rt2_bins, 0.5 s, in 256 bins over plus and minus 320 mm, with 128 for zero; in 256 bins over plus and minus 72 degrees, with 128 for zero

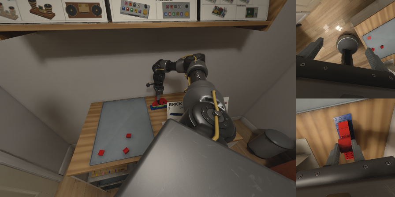R 417 -653 121, 0 0 -100, 76 -65 0, 30. L 586 186 484, 0 0 -100, 0 -100 0, 110. Base. Head -54 41. Camera 99 -69 690, 44 -61 -66, -81 -58 0

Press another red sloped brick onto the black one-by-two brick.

0 128 127 124 128 128 128 255 128 128 128 128 128 128 0 128 128 128 128 128
